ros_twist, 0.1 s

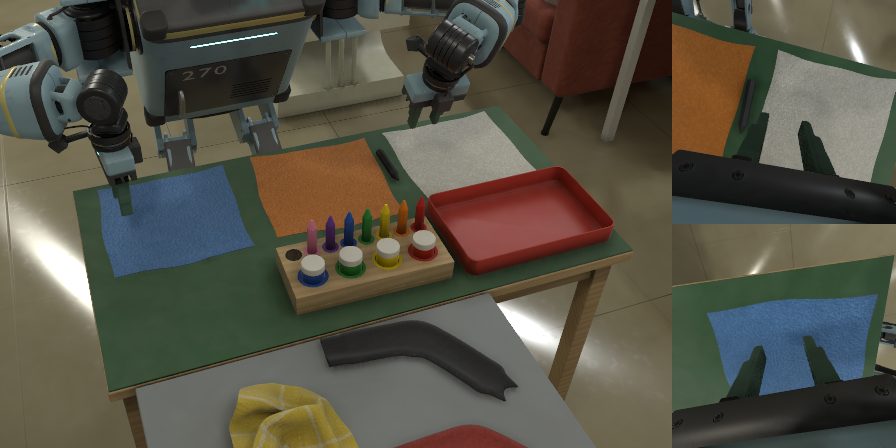R 389 -272 833, 4 -2 -100, -100 -9 -3, 46. L 387 316 870, -34 0 -94, 0 100 -1, 37. Base. Camera 1518 -304 1731, -70 27 -67, 35 94 1

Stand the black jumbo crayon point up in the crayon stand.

right_twist: {linear: {x: -0.022, y: -0.026, z: -0.009}, angular: {x: 0.09, y: 0.07, z: -0.26}}
right_gripper: {position: 0.046}
left_twist: {linear: {x: 0.000, y: 0.000, z: 0.000}, angular: {x: 0.00, y: 0.00, z: 0.00}}
left_gripper: {position: 0.037}
cmd_vel: {linear: {x: 0.000, y: 0.000}, angular: {z: 0.00}}
